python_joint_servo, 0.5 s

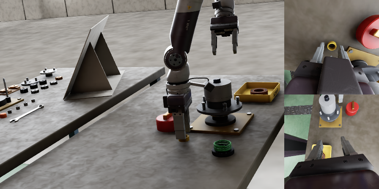R joints 5 23 40 99 63 45 25, 387 -77 190, -4 64 -77, 100 5 0, 60. L joints 14 53 33 73 0 20 -14, 465 289 28, 1 0 -100, 0 -100 0, 48. Torso joints 778. Base. Camera 115 1550 520, 33 -90 -27, -94 -31 -12
right.servo_j([0.093, 0.400, 0.699, 1.734, 1.102, 0.793, 0.439])
right.gripper.move(0.060)
left.servo_j([0.243, 0.921, 0.584, 1.279, 0.003, 0.350, -0.240])
left.gripper.move(0.048)
torso.move(0.778)
base.move(0.000, 0.000, 0.000)

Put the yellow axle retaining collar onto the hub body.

left.servo_j([0.242, 0.959, 0.585, 1.252, 0.003, 0.335, -0.240])
